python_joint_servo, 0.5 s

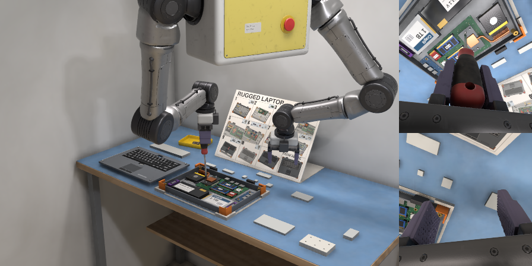R joints -33 29 -20 114 2 -69 71, 171 -283 119, 14 -11 -98, -62 -79 0, 82. L joints 14 4 -58 94 14 -99 119, 319 -44 196, 0 0 -100, 87 -50 0, 31. Torso joints 655. Base. Camera -1137 776 829, 82 -45 -34, -48 -88 -1
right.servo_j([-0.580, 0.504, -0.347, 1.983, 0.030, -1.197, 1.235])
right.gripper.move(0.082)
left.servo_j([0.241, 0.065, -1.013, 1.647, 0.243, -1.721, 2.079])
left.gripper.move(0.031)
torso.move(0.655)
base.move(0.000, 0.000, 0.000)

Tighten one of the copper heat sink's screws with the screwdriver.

left.servo_j([0.110, -0.024, -0.850, 1.643, 0.067, -1.733, 2.562])
left.gripper.move(0.022)
